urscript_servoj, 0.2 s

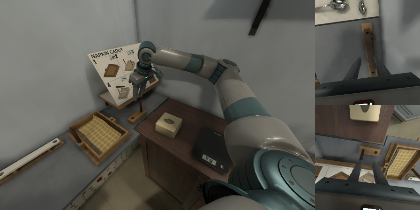R joints 94 48 -78 109 86 -88 37, 643 -231 173, 30 13 -95, -39 92 1, 40. L joints 92 76 -88 105 88 -90 -39, 539 526 80, 8 3 -100, 92 38 9, 51. Torso joints 605. Base. Camera 128 -44 532, 67 -41 -62, -53 -85 0
servoj([1.6450, 0.8427, -1.3679, 1.8951, 1.5012, -1.5297, 0.6511]) # right
rq_move(176) # right
servoj([1.6053, 1.3323, -1.5308, 1.8268, 1.5279, -1.5784, -0.6859]) # left
rq_move(154) # left
set_torso([0.605])
set_base([0.000, 0.000, 0.0000])

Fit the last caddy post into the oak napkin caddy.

servoj([1.6337, 0.8814, -1.3685, 1.8568, 1.4970, -1.5172, 0.5755]) # right
servoj([1.6041, 1.3320, -1.5316, 1.8265, 1.5269, -1.5771, -0.6858]) # left
